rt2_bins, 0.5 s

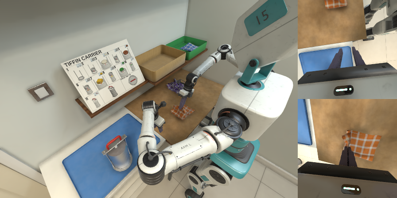R 407 -37 91, 2 29 -96, -7 -96 -29, 2. L 377 264 155, 0 -25 -97, -100 0 0, 40. Base. Camera 30 641 900, 54 -49 -69, -70 -71 -5

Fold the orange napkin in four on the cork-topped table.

0 126 93 116 151 127 132 255 128 128 128 128 128 128 176 128 128 128
